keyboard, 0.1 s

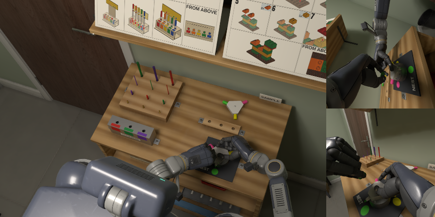R 22 1383 600, -78 62 12, -10 -31 95, 10, tips 18 29 123, 15 65 126, 7 43 74, -10 40 66, -22 39 60. L -21 1338 566, 25 76 60, -95 31 0, 1, tips 15 -35 124, 16 -59 125, 7 -44 67, -10 -41 59, -22 -41 54. Base. Camera 1445, -12 86 50, 99 14 0

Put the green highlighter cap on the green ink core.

R> z25 L> d1 f7 s9 i2 e2 j2 x1
